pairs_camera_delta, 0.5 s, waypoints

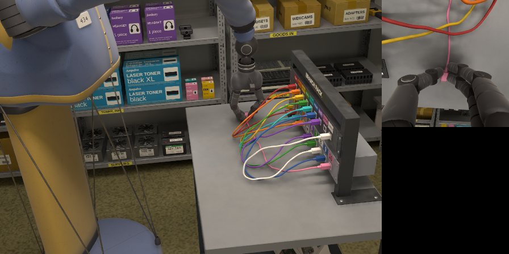R 205 -50 1646, 7 85 52, -99 11 -4, 6, tips 0 -15 176, 15 13 177, -15 14 178. Base. Camera 802, -7 -87 -49

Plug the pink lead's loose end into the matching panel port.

position x=-48 y=-36 z=-47 rotation rx=+0.2 ry=+3.1 rz=+2.1 grip=-6 thumb thumb_x=+0 thumb_y=+10 thumb_z=-4 index index_x=+0 index_y=-6 index_z=-2 middle middle_x=+0 middle_y=-11 middle_z=-4 | base forward=+0 left=+0 turn_left=+0.0
